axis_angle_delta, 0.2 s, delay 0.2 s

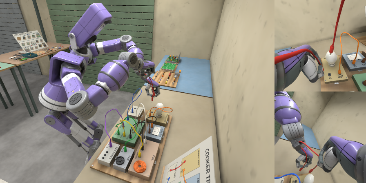R 508 -178 311, 27 23 -94, 73 59 35, 0, tips 17 41 107, 19 53 108, 6 45 63, -10 43 56. L 548 -130 137, -6 -35 -94, -98 18 -1, 0, tips 18 -36 106, 20 -52 109, 6 -45 63, -10 -43 56. Base. Camera 395 -999 694, 5 86 -50, 100 -5 1

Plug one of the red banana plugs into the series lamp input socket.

right position: -3.4 -6.5 -2.9; rotation: 0.48 -0.61 0.63 8.9; thumb: 0.2 0.9 -0.6; index: 0.2 -0.7 -0.5; middle: 0.0 0.0 0.0; ring: -0.1 0.0 0.0
left position: -0.3 -2.5 -1.7; rotation: 0.01 0.03 1.00 13.5; thumb: 0.1 -1.0 -0.6; index: 0.0 1.1 -0.7; middle: 0.0 0.0 0.0; ring: 0.0 0.0 0.0
